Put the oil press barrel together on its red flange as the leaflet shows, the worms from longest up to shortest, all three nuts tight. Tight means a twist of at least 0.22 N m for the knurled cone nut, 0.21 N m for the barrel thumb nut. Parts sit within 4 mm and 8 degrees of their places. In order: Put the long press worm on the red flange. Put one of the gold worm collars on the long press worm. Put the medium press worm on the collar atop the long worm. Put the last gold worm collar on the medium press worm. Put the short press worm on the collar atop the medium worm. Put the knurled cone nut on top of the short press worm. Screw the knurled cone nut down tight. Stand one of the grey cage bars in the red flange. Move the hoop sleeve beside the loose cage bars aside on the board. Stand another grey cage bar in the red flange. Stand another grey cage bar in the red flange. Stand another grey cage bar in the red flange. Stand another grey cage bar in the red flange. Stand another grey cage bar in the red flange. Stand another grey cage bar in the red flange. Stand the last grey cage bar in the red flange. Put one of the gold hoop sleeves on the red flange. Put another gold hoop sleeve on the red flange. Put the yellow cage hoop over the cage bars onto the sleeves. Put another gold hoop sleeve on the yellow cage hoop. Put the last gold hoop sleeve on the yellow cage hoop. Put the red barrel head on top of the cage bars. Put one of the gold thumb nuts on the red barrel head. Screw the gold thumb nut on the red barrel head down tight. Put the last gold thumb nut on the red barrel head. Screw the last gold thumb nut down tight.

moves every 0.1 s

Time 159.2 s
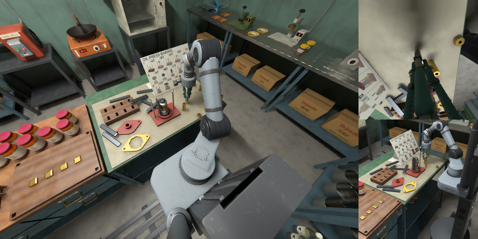C557 R516667410500600500589500454022e528559363

R500504499
R500499500
hold
hold
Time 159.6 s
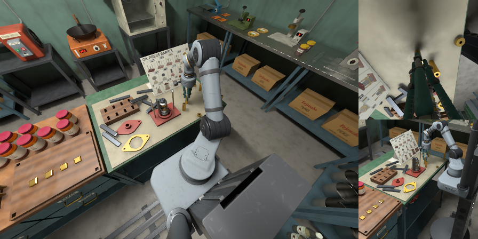C557 R516668410500600500589500454022e528560363

hold
hold
hold
R500500499500500500520
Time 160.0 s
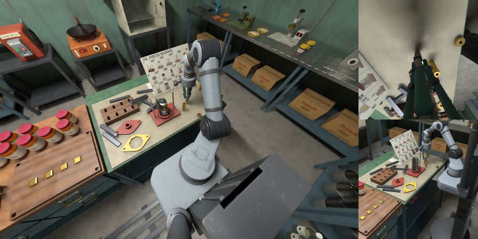C557 R516668410500600500589500454022e528560363

R500500499
hold
hold
hold
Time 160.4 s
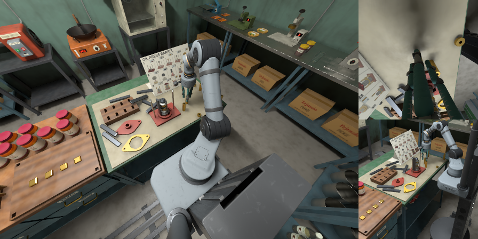C557 R516668410500600500589500454042e528559363

hold
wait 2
R500499500
R500493500500500499500
R500485500
